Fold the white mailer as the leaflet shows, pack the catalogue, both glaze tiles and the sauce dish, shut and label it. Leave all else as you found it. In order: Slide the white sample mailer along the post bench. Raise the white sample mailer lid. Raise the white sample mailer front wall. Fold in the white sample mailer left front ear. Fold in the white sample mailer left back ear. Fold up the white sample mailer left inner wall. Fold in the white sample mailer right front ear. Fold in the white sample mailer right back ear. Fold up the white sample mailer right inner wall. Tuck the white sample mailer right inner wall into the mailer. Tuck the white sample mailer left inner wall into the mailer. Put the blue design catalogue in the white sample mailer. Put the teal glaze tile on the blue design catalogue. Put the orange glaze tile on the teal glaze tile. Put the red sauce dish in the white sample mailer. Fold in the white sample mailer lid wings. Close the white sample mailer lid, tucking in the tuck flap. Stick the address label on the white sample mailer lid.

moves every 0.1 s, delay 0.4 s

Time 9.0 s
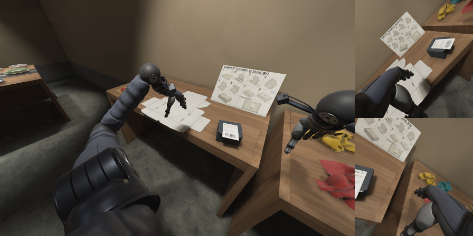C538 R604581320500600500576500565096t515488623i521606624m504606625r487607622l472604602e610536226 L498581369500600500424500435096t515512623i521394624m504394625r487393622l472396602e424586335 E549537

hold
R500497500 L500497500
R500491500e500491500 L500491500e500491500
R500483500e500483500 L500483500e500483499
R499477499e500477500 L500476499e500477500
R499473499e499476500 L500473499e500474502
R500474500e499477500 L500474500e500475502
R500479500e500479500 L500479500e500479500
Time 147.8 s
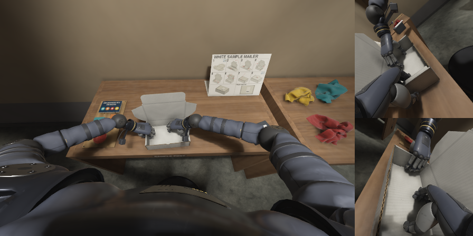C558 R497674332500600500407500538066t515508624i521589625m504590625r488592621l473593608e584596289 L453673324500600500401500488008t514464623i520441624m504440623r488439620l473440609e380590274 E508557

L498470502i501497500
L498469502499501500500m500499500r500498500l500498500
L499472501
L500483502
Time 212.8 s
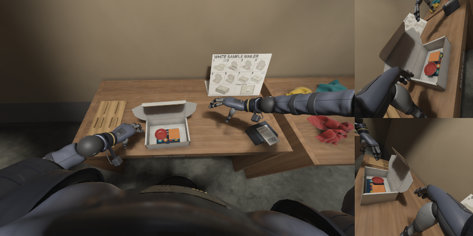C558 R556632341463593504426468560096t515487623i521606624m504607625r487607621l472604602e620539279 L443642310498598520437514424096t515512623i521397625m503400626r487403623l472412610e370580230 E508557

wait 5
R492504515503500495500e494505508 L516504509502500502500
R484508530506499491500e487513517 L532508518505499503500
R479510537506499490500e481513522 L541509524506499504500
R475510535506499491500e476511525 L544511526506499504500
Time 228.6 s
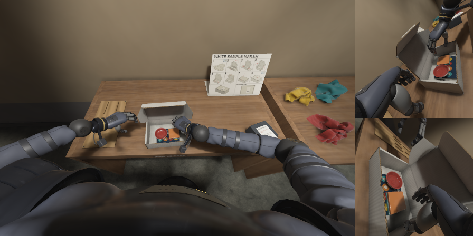C558 R504657331503595530423483562060t515510624i521585625m504585625r487586621l472588609e596601277 L434642326519597518432526431061t515490624i521415625m504413625r487414622l472412609e365570244 E508557

Re480524470
R500497498500500500500e481520472 L497499502499501500500e499495503
R501488488498500502500e493511480 L488492505496503500500e497489506
R501479480497500503500 L481486508493504499500e498491505
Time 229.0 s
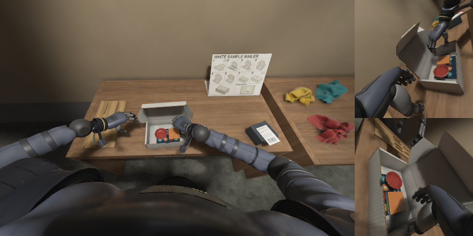C558 R504657330503595530423483562062t515508624i521585625m504585625r487586621l472588609e592613264 L434642326518597518432526431062t515492624i521415625m504414625r487414622l472412609e365570244 E508557

R502477478496500504500 L480483510492505498500e499496504
R505482480496500504500 L486486514493506499500e500496515
R510488484496499503500 L493490518493506500500e501498523
R513492486496498502500 L495492521493506501500e504508524
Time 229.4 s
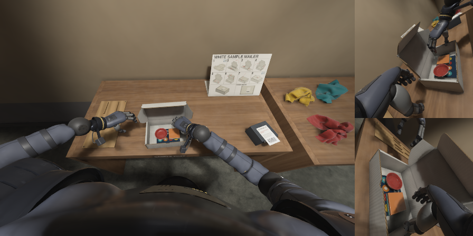C558 R504656328502596528423483562062t515508624i521585625m504585625r487586621l472588609e586620253 L432641327519597515431524432062t515492624i521415625m504414625r487414622l472412609e364568245 E508557

R514493487496498503500 L496492521493506501500e508520521
R515492486496498503500 L498493520493506501500e512529521
R523490482495497504500 L507494523493508500500e520540529
R531489479494496504500 L517495527492510500500e528543539
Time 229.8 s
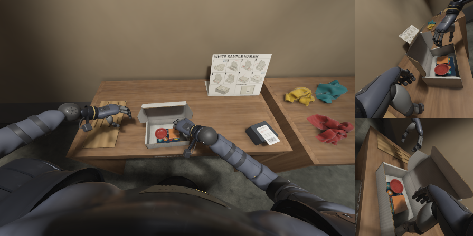C558 R506648320497597523424483563062t515508624i521585625m504585625r487586621l472588609e591619250 L426635332521598503426518435062t515492624i521415625m504414625r487414622l472412609e364566250 E508557

R539488487494495504500 L529495530493511500500
R544486500495495503500 L537496529494511501500
R546485513496494501500 L544497516495509503500
R546484523497494499500 L549497497496506505500
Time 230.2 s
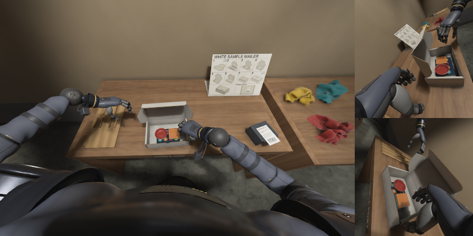C558 R513644313491598517423483561062t515508624i521585625m504585625r487586621l472588609e601614246 L426632341520598490419511442062t515492624i521415625m504414625r487414622l472412609e370578260 E508557

R543483529498494499500 L537498489497503505500
R537484532498494500500 L517499493
R524488539495495501500
R507493547492495501500 L499500500
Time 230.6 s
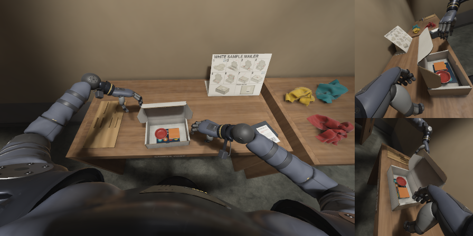C558 R530638311487599509419484556062t515508624i521585625m504585625r487586621l472588609e618600243 L440631351516596477411504454062t515492624i521415625m504414625r487414622l472412609e383590279 E508557

R493497553491494501500
R485500556490494502500
R478500552490493502500
R471500546490492501500
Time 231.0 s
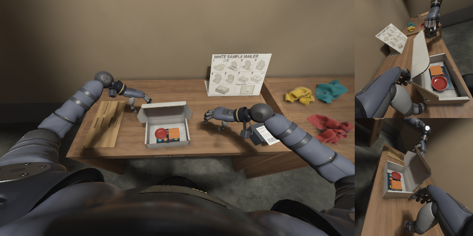C558 R546632326487599504414486549062t515508624i521585625m504585625r487586621l472588609e622591252 L450630348510596474410498457062t515492624i521415625m504414625r487414622l472412609e386592283 E508557

R462500537492491500500
R453500528493489500500
R450500510494490497500
R451499489496493493500
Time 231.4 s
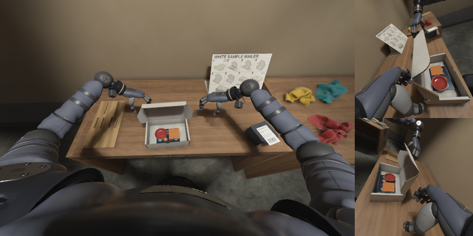C558 R541631347484598488410490542062t515508624i521585625m504585625r487586621l472588609e606592275 L450630348511596474410499457062t515492624i521415625m504414625r487414622l472412609e386592282 E508557

R465499482499497494500
R485499489
hold
hold
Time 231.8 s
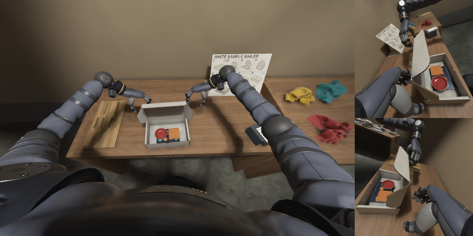C558 R522631358488596474404495529062t515508624i521585625m504585625r487586621l472588609e583587294 L450630348511596474410499457062t515492624i521415625m504414625r487414622l472412609e386592282 E508557

hold
hold
R500499499
hold
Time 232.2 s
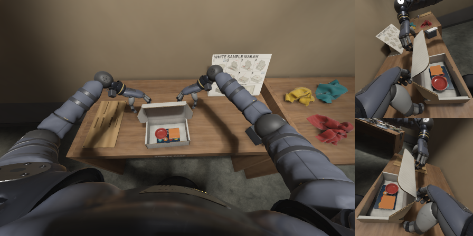C558 R513630354494596473403501526062t515508624i521585625m504585625r487586621l472588609e579588296 L450630348511596475410499457062t515492624i521415625m504414625r487414622l472412609e386592283 E508557

hold
hold
hold
R499500493501508501500 L502501494501492498500
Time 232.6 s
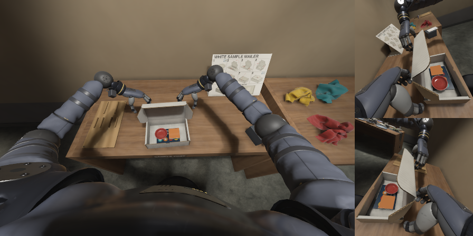C558 R513630354493596473403501526062t515508624i521585625m504585625r487586621l472588609e580588296 L450630348511596474410499457062t515492624i521415625m504414625r487414622l472412609e387592282 E508557

R499500486501517503500 L504501487503484497500
R500501481502520505500 L505501482503481496500
R499500481503519505500e527515474 L506500482504481495500
R496502483503518506500e523513475 L508502485504482495500
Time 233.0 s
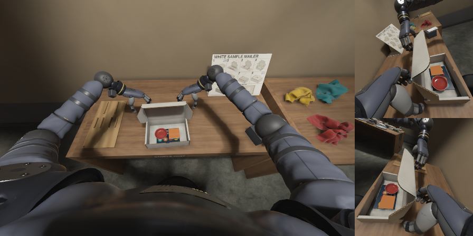C558 R513630354493596473403501526062t515508624i521585625m504585625r487586621l472588609e580588295 L450630348511596474410499457062t515492624i521415625m504414625r487414622l472412609e386592282 E508557

R493504485504516506500 L509504487505483495500
R490505486504513506500 L512505487506487495500
R489505486505510507500 L513505487506491494500
R492508485506505508500 L511508487507495493500
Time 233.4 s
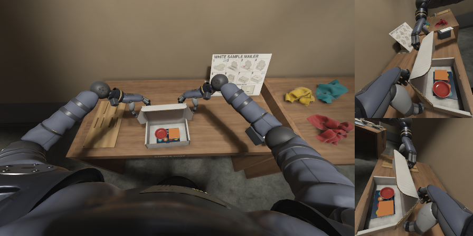C558 R512631348482596479414495550062t515508624i521586625m504585625r487586621l472588609e591595286 L452631342522596483424506435062t515492624i521415625m504414625r487414622l472412609e379590270 E508557

R497512485508500509500 L507513486509499492500
R500516486509497510500 L503516486510503492500t502499500
R502518487508496510500 L501517487510505492500
R503519489508495510500t502501500 L499519489510505492500e501505482
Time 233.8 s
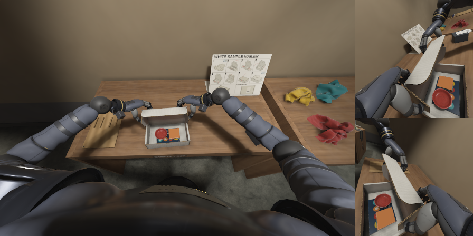C558 R508632342469595490427483566062t514508624i521586625m504585625r487586621l472588609e596601275 L457633337532595496439517422063t514492624i521414625m504414625r487414622l472412609e376590260 E508557

R503519491508494511500i500499500 L498521491510506492500e512522474
R504520492508492511500t501502500 L497521491510508491500t501498500i500502500
R504521492508490511500i500498500 L497520491510510490500
R504521492508488512500 L498521491510512489500i500503500
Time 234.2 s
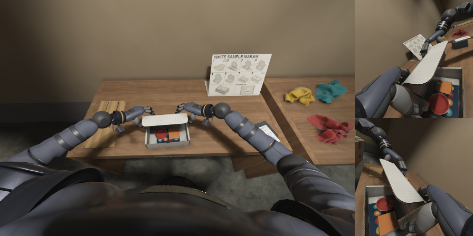C558 R507638336456590500429465561063t514507624i521586625m504585625r487586621l472588609e600607265 L460638332543590508441535427064t515493624i521414625m504414625r487414622l472412609e374590252 E508557

R503520493508487512500i500497500 L498520492510514489500i500504500
R502513496505491509500 L499513496507510493500
R500505499502496504500t500502500 L500505499t500499501i500505501
Ri500497500 L500501499500501500500t499500501
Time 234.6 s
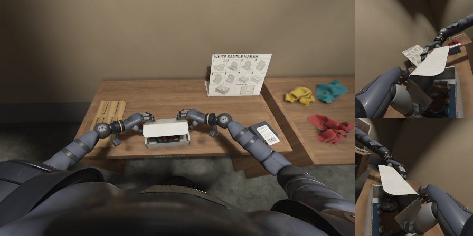C558 R508646333442582505430448548064t516507624i521587625m504585625r487586621l472588609e598613257 L459646328556582516440553440064t516492624i521412625m504414625r487414622l472412609e383602240 E508557

Lt498501500
L500502500501499501500t498501500i500505500
Rt499501500 L501507498507489507500t499499500i500501500m500501500r500504500l500504500
L501511496514479515500t499494500i500502500m500502500
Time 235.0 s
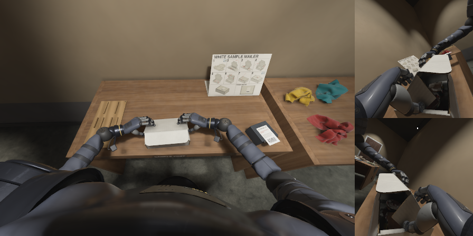C558 R509651330432573503432436535062t516508624i521586625m504585625r487586621l472588609e591618254 L459651326566574515439564454061t517490624i521413625m504414625r487414622l472412609e392611237 E508557

Ri500497500 L500510496512483513500t498498500i500502500l500503500
R501499501501501500500t499500501i500499500 L499507500506493506500t498504500i500503500
R506490501506506499500i500501500 Lt499508500m500499500
R511478499512511498500i500502500 L499505503i500503500
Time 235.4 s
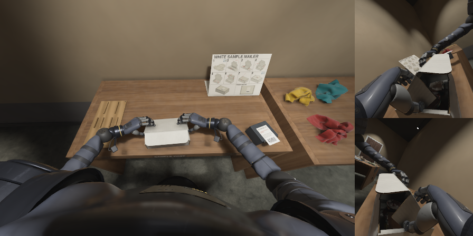C558 R509651330432573502432436535062t516509624i521586625m504585625r487586621l472588609e591617254 L459651326562575522439564453059t517488625i521413626m504414625r487415622l472413609e393611233 E508557

R513468493515512499500e524496468 Lt497509500
R512466487514511501500
R507465479510506504500t501499499 Lt497510500
R499465472506500506500
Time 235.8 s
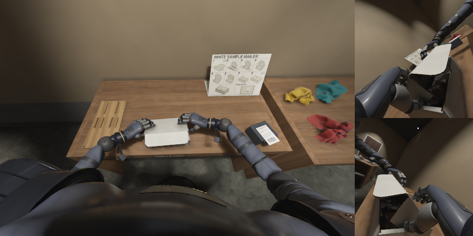C558 R510649330433574508432435534062t514508625i521584625m504585625r487586621l472588609e593618252 L458653326549578539439563451053t518481624i521409625m504416625r487418622l472416609e395611225 E508557

R486474473503498506500 Li500503500
R475487477
R466497480500499502500
R461502482e491505503
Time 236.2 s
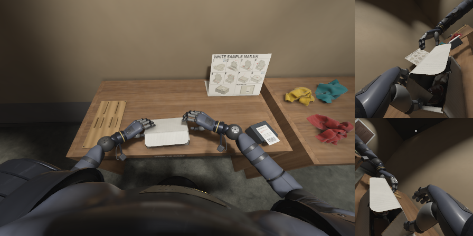C558 R514635326435569531438428531061t514509625i521585625m504585625r487586621l472588609e601616238 L458653326549578539439563451054t517481624i521409625m504415625r487418622l472416609e395611225 E508557

R459504482e490506506
R460504483 Li500502501
R464506485
R470509488
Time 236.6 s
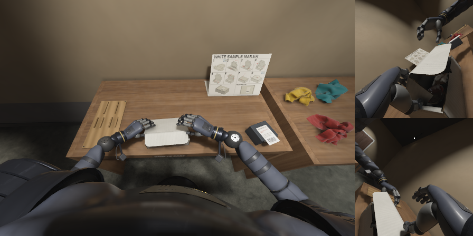C558 R505627315431565532442424528062t515508624i521585625m504585625r487586621l472588609e601616233 L458653326549578539439563451054t517481624i521409625m504415625r487418622l472416609e395611225 E508557

R482516496500500501500
R494522504501500502500
R500523510502500504500
R501520513502500505500 Lt498510501
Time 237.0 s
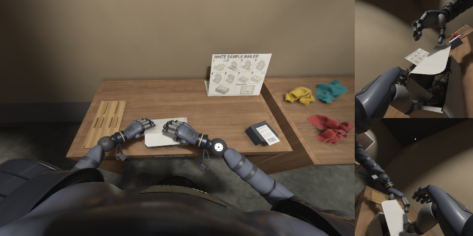C558 R489629307430564532442423527062t515508624i521585625m504585625r487586621l472588609e596619235 L458653326549578539439563451054t517481624i521409625m504415625r487418622l472416609e395611225 E508557

R500516515502500505500
R500513517503500505500t499499500
R500509519503501504500
R499507518502501503500t497499500
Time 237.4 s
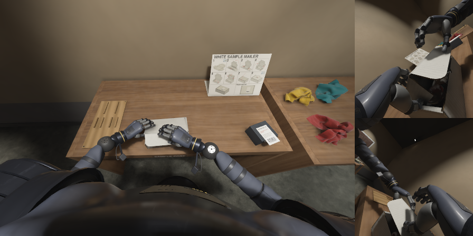C558 R484637307428561533444421526061t516509624i521585625m504585625r487586621l472588609e587624231 L458653326549578539439563451054t517481624i521409625m504415625r487418622l472416609e395611225 E508557

R499504513501500502500
R499502507t495499500
Rt494499500
Rt493499500
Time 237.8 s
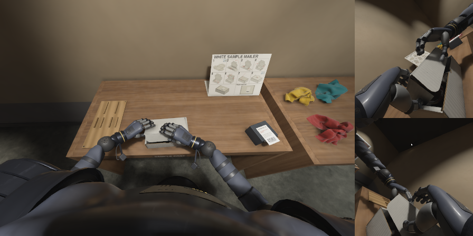C558 R484642314424555535451416523061t518509624i521585625m504585625r487586621l472588609e577628229 L458653326548578539439562451053t517481624i521410626m504415625r487418622l472416609e395611225 E508557

L500505501499500500500
R500502503t492499500 L500505502497499502500
R500504503500499500500 L501505504495499506500e480487515
R500505504500498500500t492499500 L502506505494499507500e472481523
